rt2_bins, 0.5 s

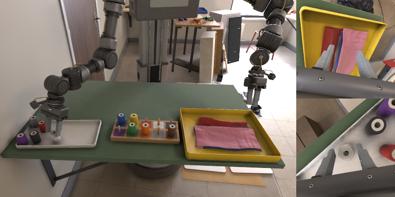R 450 -640 63, 27 -27 -93, -70 -72 0, 47. L 598 252 138, 39 -20 -90, 84 -31 44, 50. Base. Camera 1175 -445 664, -79 26 -55, 30 95 1

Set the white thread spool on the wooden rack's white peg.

0 129 129 113 128 128 128 145 128 128 128 128 128 128 139 128 128 128
